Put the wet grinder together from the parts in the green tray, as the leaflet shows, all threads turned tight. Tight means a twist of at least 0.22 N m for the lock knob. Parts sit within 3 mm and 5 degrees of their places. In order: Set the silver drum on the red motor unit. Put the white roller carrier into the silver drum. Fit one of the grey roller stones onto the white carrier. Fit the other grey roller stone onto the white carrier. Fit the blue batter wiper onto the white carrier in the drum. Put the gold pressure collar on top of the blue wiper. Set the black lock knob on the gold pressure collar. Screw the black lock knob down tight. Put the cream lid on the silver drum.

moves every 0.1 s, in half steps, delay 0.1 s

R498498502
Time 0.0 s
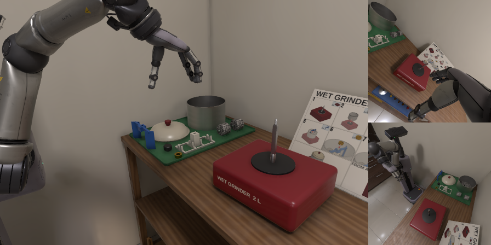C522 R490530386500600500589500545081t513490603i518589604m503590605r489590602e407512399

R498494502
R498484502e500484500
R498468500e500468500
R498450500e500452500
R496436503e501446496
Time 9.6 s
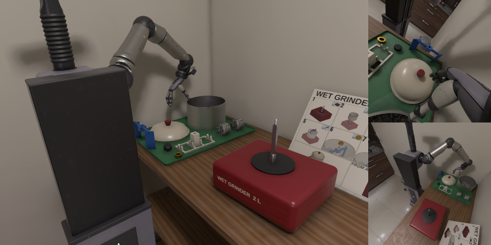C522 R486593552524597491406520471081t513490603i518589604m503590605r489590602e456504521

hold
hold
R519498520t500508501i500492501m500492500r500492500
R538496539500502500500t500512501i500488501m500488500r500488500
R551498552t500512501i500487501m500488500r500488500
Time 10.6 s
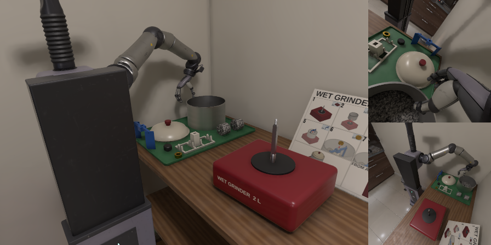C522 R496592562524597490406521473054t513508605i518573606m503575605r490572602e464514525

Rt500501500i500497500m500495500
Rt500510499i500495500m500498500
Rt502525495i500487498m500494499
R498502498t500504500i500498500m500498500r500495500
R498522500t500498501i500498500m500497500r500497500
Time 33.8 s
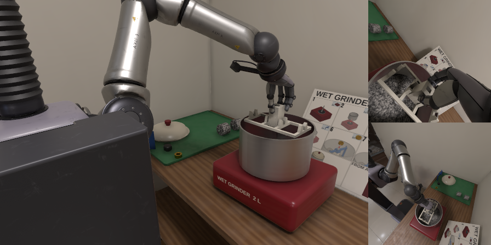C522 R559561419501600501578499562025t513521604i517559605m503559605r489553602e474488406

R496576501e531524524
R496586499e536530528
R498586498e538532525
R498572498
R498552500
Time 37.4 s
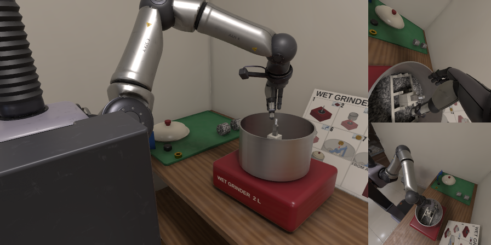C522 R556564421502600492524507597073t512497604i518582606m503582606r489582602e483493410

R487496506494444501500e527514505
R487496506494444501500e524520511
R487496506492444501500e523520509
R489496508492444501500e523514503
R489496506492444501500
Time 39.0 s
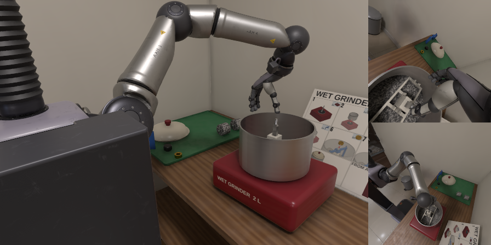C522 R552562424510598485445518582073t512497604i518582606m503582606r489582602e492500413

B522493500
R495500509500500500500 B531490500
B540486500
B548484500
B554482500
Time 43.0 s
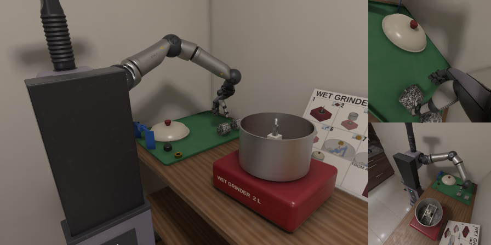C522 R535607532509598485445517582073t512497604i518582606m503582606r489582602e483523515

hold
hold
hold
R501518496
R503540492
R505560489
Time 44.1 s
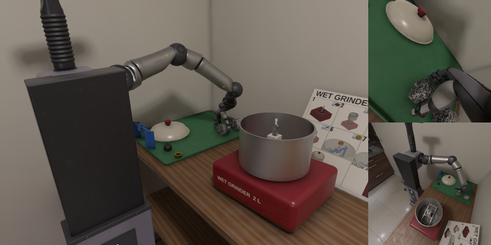C522 R537621530509599486445517582073t512497604i518582606m503582606r489582602e488532513

R498502498
hold
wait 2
Rt500509500i500493500m500493500r500491500
Rt500512500i500489500m500489500r500487500
Rt500512500i500490500m500489500r500487500
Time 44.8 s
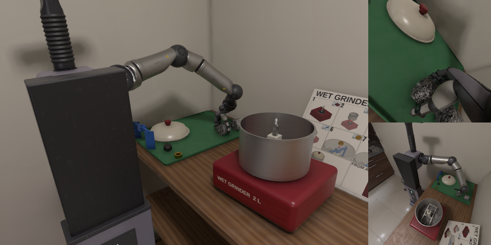C522 R537623530510599486445517582070t512498605i518581606m503581606r489581602e488533513

Rt500502500i500501500m500498500r500496500
Rt501512500i500495500m500498499r500498500
Rt502528496i499486499m500493499r501496500
Rt503542487i499476496m500488497r501494500
Rr501493500
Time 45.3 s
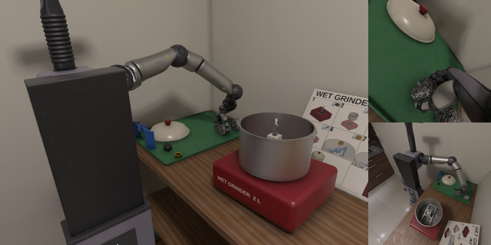C522 R537623530510598486445517582050t513509605i517572606m503572605r489572602e488533513

R496482503t503541486i500475495m501485497
R493456507t502539487i500476495m501486497
R489426508500502498500t501534490i500479497m501488498r500494499
R485404506500508498500t500528494i500483498m500491499r500496500
R481400496502520500500t499519497i500488499m500493499r500497500
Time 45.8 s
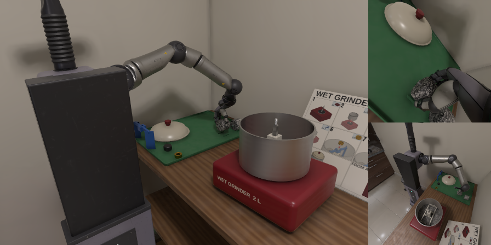C522 R536616531510598486446518582049t514510605i518571605m503571605r489571602e486529514

R480406483504534499500t498514498i500492499m500495499r500498500
R478416471506548499500t498510499i500494500m500496500r500498500
R477420463508556499500t498508499i500495500m500497500e448436505
R475420461508560499500t499512499i500494500m500496500
R474420459508560499500t500520497i500489499m501493499r500497499
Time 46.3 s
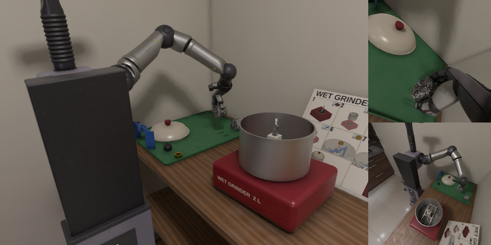C522 R532597527506599487473514595051t512508604i518572605m503572606r489572602e476513515

R474420459508562499500t502532493i500483498m501490498r501495499
R474420459508562499500t503537490i499479497m500488498r501494499
R474420459508562499500m500487498
R474420459508560499500t502534491i499480497m500488498
R474420459508560499500t501531493i500482498m500489498r500495500
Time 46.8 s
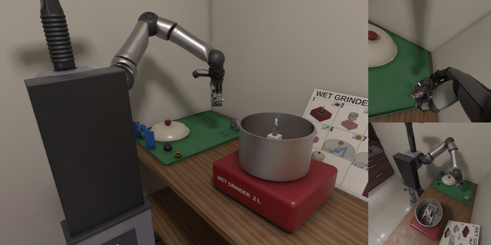C522 R527580518502600491518508598049t513509605i517571605m503571605r490571602e463501515

R474420459506560499500t500526495i500485499m500491499e426478508
R474420459508562499500t500520497i500488499m500493499r500497500e425486512
R474422459508562499500t499516498i500491500m501494499r500498500e423494514
R475424461508560499500t499513498i500493499m501495499
R475428463506554499500t499513499i500493500
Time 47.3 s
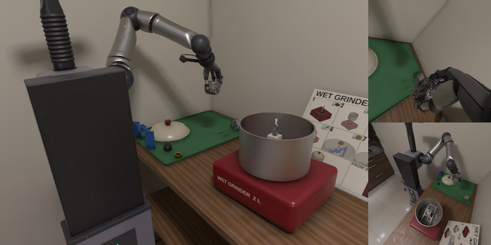C522 R522564510500600497560502580050t513508605i518571605m503571606r489571602e447496516

R480442470504542499500t499518498i500490500m500494499r500497500
R488466483502526500500t500526496i500486499m500491499r500496500
Rt502534492i500482498m500489498r500495499
Rt503538489i500479496m500488497
Ri499480497r501494499
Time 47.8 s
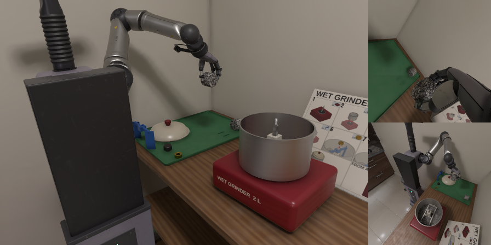C522 R519555505500600499577500563050t512509605i518571606m503571605r489571602e437496518

Rt502535491i499481497m500489498
Rt501531493i499483498r500495500
Rt500526495i500486499m500492499r500496500
R498496498t499517497i500491499m501494499r500498500 B498501500
Rt499513498i500493499m501495499 B490504500
Rt499511499i500494500m501496500 B480508500
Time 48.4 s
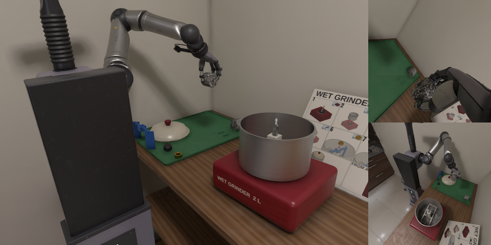C522 R519556505500600499577500563050t513508605i518571606m503571605r489571602e437496517

Rt499514499 B469512499
Rt500520497i500490499m500494499 B460516499
Rt501528494i500485498m500491498r500496500 B452520499
Rt502537490i500480497m500488497r500495500 B445522498
Rt502535491i499481497m500489498 B441524498
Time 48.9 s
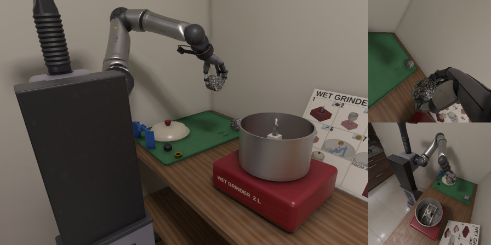C522 R523556487500600499577500563050t512508604i518571605m504571606r489571602e441496499

Rt502532493i499482498 B438525498
Rt501529494i499485498m500491498 B437526499
Rt501524496i500487499m500492499r501496499 B438525499
Rt500519497i500490499m500494499r501497500 B441524498
Rt500516498i500492500m500495499 B446522498
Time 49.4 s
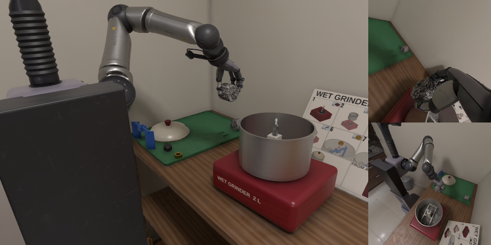C522 R531555451500600499578500563050t513508605i518571605m503571605r489571602e449496465

Rt499514499i500493500r500498500 B453519499
Rt500515498 B461516499
Rt500521497i500489499m500493499 B470512499
Rt501529494i500485498m500491498r500496499 B480508500
Rt502533492i500482497m500489498r500495499 B490504500
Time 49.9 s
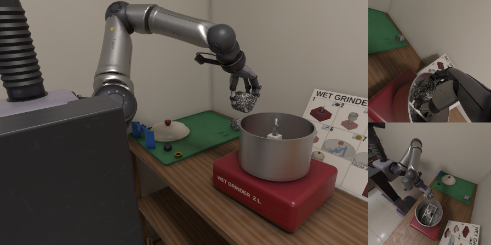C522 R537555426500600500578500562051t513508604i518571606m503571605r489571602e454496440

hold
Rt502531493i499484498m501490498
Rt501529494i499485498m501491498
Rt500525496i500487499m500492499
Rt500521497i500489499m500493499r501497500
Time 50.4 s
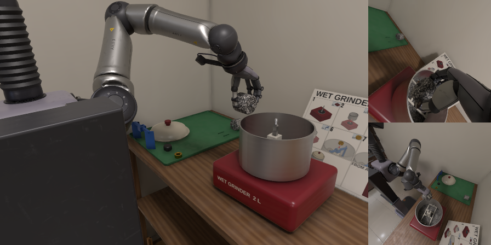C522 R537556424500600499578500562050t513508605i518571605m503571605r489570602e455496437

Rt500518498i500491500m500494500
Rt499517498i500492500m500495499
hold
Rt500522497i500489499m500493499
Rt501529494i499485498m500491498r500496500
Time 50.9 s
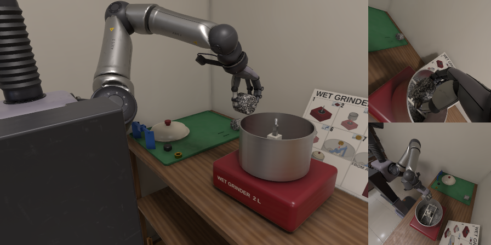C522 R537556424500600499578500562051t513508605i518571606m503571605r490571602e455496437

Rt501532493i499483498m501490498
Rt501531493
R509496505t501530493i500484498
R535498518t501528494i500485498m500491498
R560498528t501526495i500486499m500492499
R575500534502502500500t500524496i500488499e561512504
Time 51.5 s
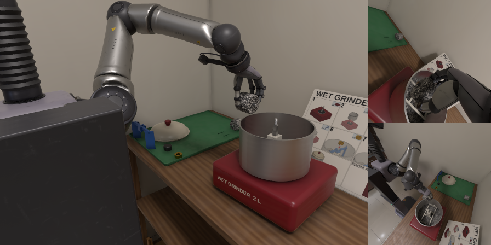C522 R540555425500600499578500562050t513508605i518571605m503571605r489571602e456496437

R567500531t500521497i500489499m500493499r500497500
R541498521t500520497i500490499
Rt500519497m500494499
hold
Rt500521497i499489499m500493499
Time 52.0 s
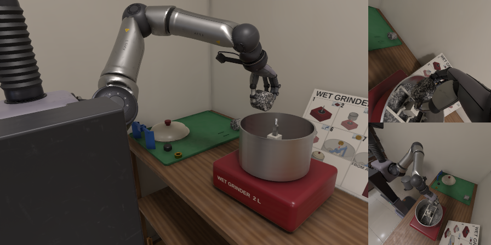C522 R551556430500600500579500562050t513508604i518571605m503571605r489571602e466498437

Rt501523496i499488499m500492499
R498498500t501524496i499487499
R498516500498498498500i500487499
R496540499496494497500
R496568499495494495500
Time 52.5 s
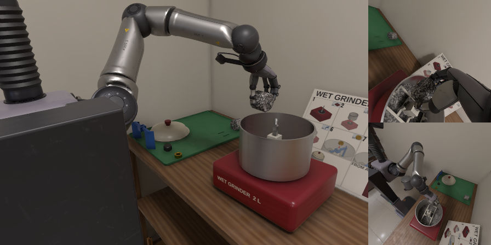C522 R551558430500600499578500562050t513508604i518571605m503571606r489571602e466498437

R496588499496496497500e525518509
R498598498e534522510
R498602498e540524509
R496590499e539522503
R496572499
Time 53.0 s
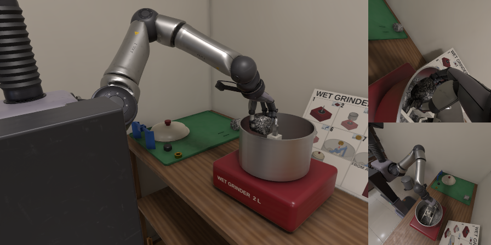C522 R551578430502600497577500564050t513508604i518571605m503571606r489571602e471501439

R496552499
R496540501
R498534500
R498530500
R498520500
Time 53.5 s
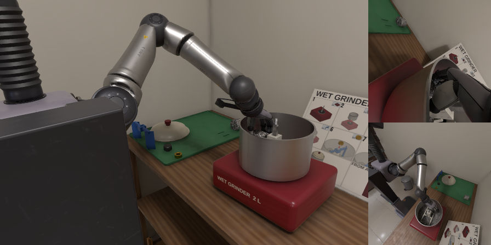C522 R551589430502600497577500564050t513508604i518571605m503571606r489571602e477505439

hold
R498500498
hold
Rt500523496i500488499r501496499
hold
R498498500t500514499i500493500m500495499r500498500
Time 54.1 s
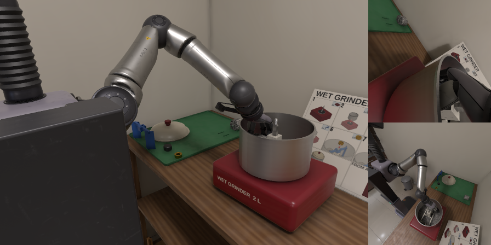C522 R551591430502600497577500564050t513508604i518571605m503571606r489571602e478506439

Rt500502500i500499500m500499500r499500500
Rt500499500i500501500m500501500r500501500
Rt500498500i500503500m500503500r500503500
Rt500497500i500504500m500504500r500504500
Rt500493500i500506500m500506500r500507500
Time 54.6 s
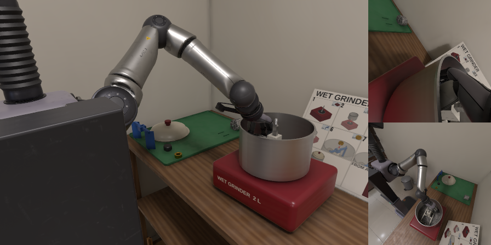C522 R551591430502600497577500564055t513506604i518573605m503573606r489573602e478506439

Rt500490500i500509500m500508500r500509500
Rt500492500i500506500
Rt500496500
hold
R498488498t500501500
R498460498
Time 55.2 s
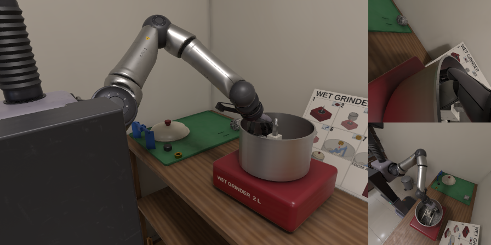C522 R551591430502600497577500564073t513496605i518582606m503581606r489582602e478506440

R498428500
R496396503500498500500
R495382509500492500500
R493386523496476499500
R491406541494460497500e473482494
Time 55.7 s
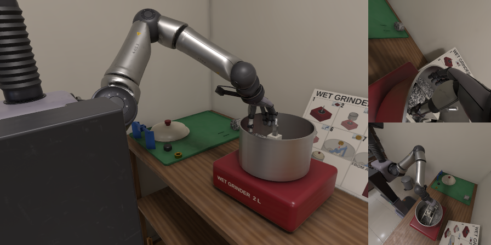C522 R551576431502600497576500565072t513497605i518582606m503581606r489582602e471501438

R489434554492448497500e487490494
R488458560492442497500e499494494
R488476560492440497500e509496493
R488488560492440497500
R488496560492440497500
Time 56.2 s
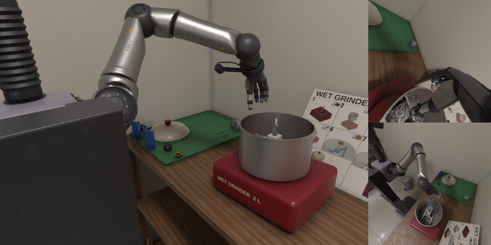C522 R549562442506600493548503588072t513497605i518582606m503581606r489582602e468498437

R486504560492440497500
R486512560491440495500
R486522560491440495500e525514505
R488534558493440495500e527522508
R488552558493442495500
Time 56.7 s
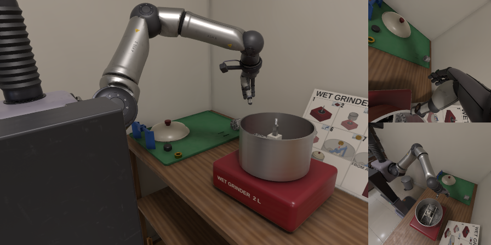C522 R547564455513599490505509599072t513497605i518582606m503581606r489582602e472499436

R488576558495442495500
R487596556495444493500
R487610552497446492500
R488610548497450492500e541554519
R489598542497458494500
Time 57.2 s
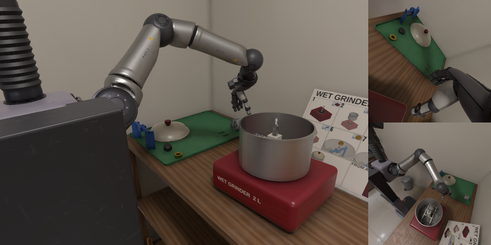C522 R546581467521597492464515592072t513497605i518582606m503581606r489582602e480506439

R492574531499470494500
R494542517499482496500
hold
hold
hold
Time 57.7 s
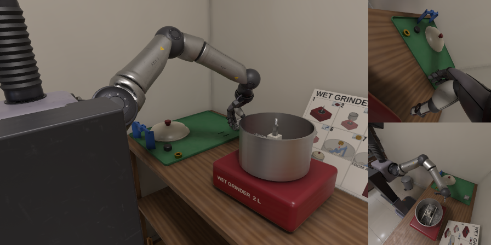C522 R545595474526597496445518582072t513497605i518582606m503581606r489582602e485514441

hold
hold
hold
B502499500
B509495500
B519488499
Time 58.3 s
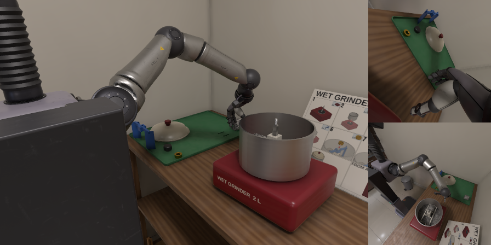C522 R545595474526597496445518582072t513497605i518582606m503581606r489582602e485514441

B531481499
B541476499
R497502506 B549472499
R496498503500500500500 B553469499
B555467499
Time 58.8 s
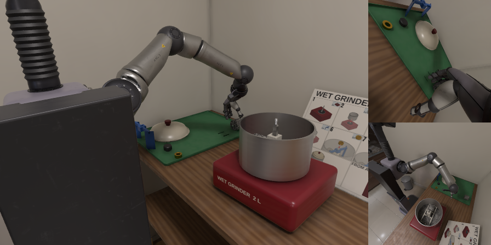C522 R544596497526597496445518582072t513497605i518582606m503581606r489582602e485514461

R498498498 B554468499
B551470499
B545474499
B536479499
B525485499
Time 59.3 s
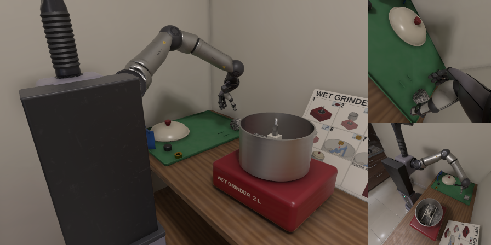C522 R543596528525597496446518582072t513497605i518582606m503581606r489582602e484514493

B514492500
hold
hold
hold
hold
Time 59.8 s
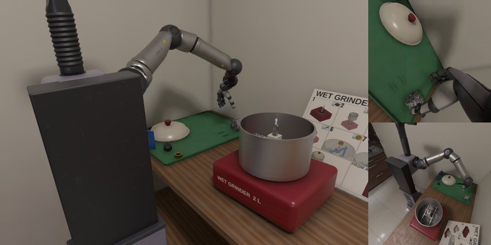C522 R542595533525597496446517582072t513497605i518582606m503581606r489582602e483514501

hold
hold
hold
hold
R507512509
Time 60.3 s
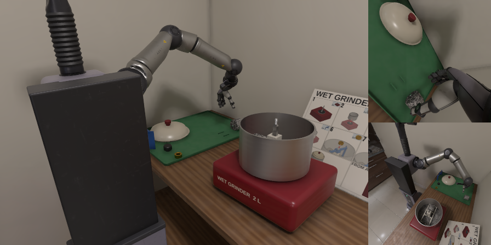C522 R542595533525597496446518582072t513497605i518582606m503581606r489582602e483514501

R519528524
R533548538
R540556545500498500500
R538554541
R531544534
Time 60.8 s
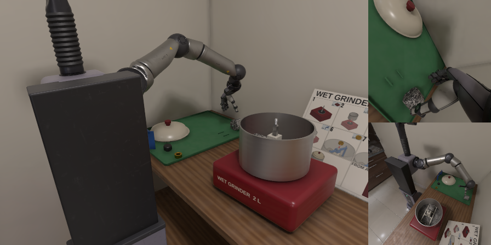C522 R547602538525597496445518582072t513497605i518582606m503581606r489582602e489522501

R517526520
hold
hold
R498498500
hold
